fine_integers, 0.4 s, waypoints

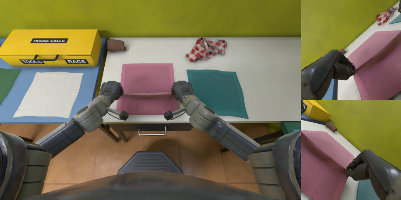R 430 -113 842, 40 9 -91, 89 20 41, 0, tips 15 37 125, 20 51 126, 3 49 125, -13 47 122, -28 49 109. L 430 142 842, 40 -9 -91, -89 20 -41, 0, tips 14 -39 125, 20 -52 126, 3 -51 126, -13 -47 121, -28 -49 109. Base. Head 0 62. Camera 96 0 1400, 47 0 -88, 0 -100 0
43016,-11291,84155,17738,22226,4728,0,1461,3716,12538,2017,5118,12581,261,4943,12533,-1292,4678,12170,-2791,4897,10929,43004,14187,84207,-17796,22110,-4731,0,1421,-3943,12498,2027,-5231,12619,348,-5090,12592,-1291,-4707,12139,-2766,-4938,10943,0,0,0,-13,10827

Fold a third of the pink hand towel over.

43374,-11255,83967,17777,21996,4932,0,1869,6954,11066,1935,3233,11766,448,4230,12155,-1292,4672,12170,-2782,4894,10929,43272,14165,83990,-17798,22094,-4756,0,1873,-7062,11055,1879,-3316,11761,470,-4131,12092,-1290,-4746,12165,-2758,-4935,10943,-47,20,11,-14,10811
